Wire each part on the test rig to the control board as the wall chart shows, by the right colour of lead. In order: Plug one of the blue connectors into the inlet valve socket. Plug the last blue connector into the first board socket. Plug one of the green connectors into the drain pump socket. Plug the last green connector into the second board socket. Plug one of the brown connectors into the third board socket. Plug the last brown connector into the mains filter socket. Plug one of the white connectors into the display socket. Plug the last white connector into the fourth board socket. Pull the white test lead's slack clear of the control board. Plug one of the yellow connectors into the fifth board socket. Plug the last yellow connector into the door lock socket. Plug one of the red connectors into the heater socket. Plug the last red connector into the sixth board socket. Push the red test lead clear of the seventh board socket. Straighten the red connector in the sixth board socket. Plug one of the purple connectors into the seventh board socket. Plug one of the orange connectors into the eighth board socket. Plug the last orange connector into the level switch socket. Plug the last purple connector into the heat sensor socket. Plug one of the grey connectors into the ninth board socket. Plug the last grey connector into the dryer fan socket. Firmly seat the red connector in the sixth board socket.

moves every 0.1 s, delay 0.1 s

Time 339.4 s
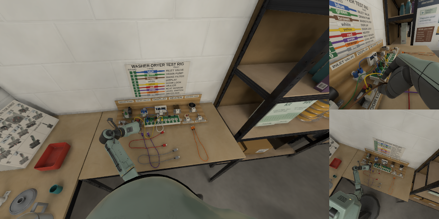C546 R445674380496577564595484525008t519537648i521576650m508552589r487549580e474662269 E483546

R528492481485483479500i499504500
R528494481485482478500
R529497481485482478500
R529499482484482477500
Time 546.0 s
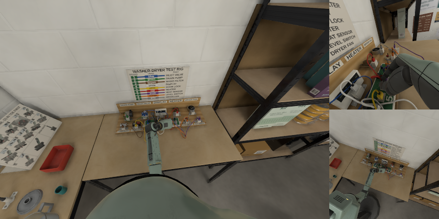C545 R501693406491571570599503509000t520547647i522566648m508554576r486551567e490662276 E483546

R502518500
R502518501
R501518501
hold
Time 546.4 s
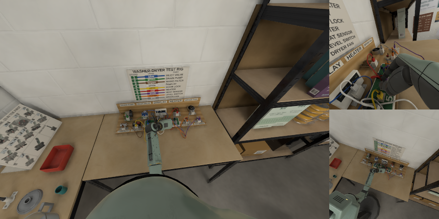C545 R501693407491570571599503510000t521547647i522566648m508554576r486551567e490662277 E483546

hold
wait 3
R501514501
R501509501
R502505501
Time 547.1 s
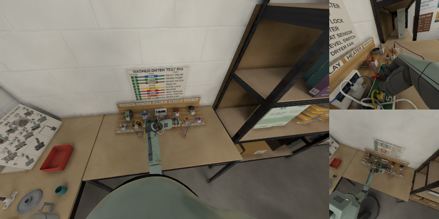C545 R501693406491571570599503510000t520547647i522566648m508554576r486551567e490662276 E483546

R502502501
R501500500
R501498500
R501498501
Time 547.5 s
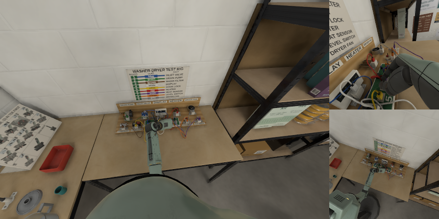C546 R501692405491572569600503509000t520547647i522566648m508554576r486551567e490662275 E483546

Rt502518494i503484494
Rt502519493i503482493
Rt502517494i503484494
Rt502520492i503481492
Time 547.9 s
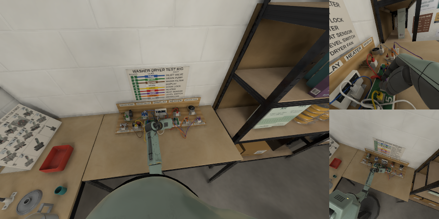C546 R501692405491572569600503509000t520547647i522566649m508554576r486551567e490662275 E483546

hold
Rt502522491i504480491
hold
hold
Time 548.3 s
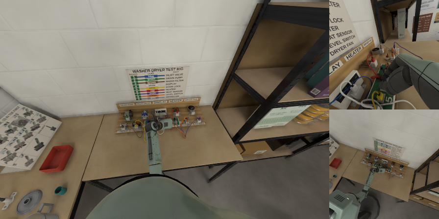C546 R501692405491572569600503509000t520547647i523566649m508554576r486551567e490662275 E483546

R500503500t502516494i501485494
R500506501t502512496i500487495m500500501r500500501
Rt502507498i500491497m500499504r500499503
R501506500t502498501i499500500m500499505r500497507
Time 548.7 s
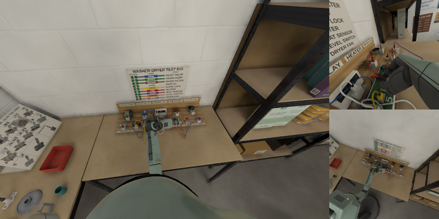C545 R501692406491572569600503509000t518549647i523566649m508554576r486551568e490662276 E483546

Rt501492501i499506501m500499510r500498507
Rt500491501i498508501m500500506r500499507
Rt499492501m500500503r500500506
Rt498494501m500500503
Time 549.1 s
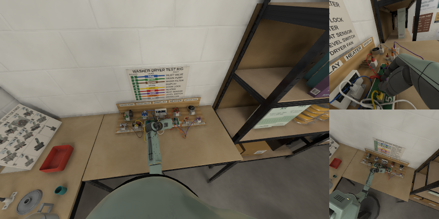C546 R501693405491572569600503509003t521541648i521572650m508553586r487549577e490662275 E483546

R500500499m500500503
R500499499t499500500
R500498498i500502501m500500502
R500498497t500501500
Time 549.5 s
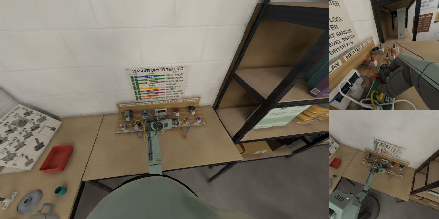C546 R501693405491572569600503509006t519538649i521573650m508553588r486549580e490662275 E483546

R501498494
R501497492t501500500i499502500
R501495490t500499500
R501495489
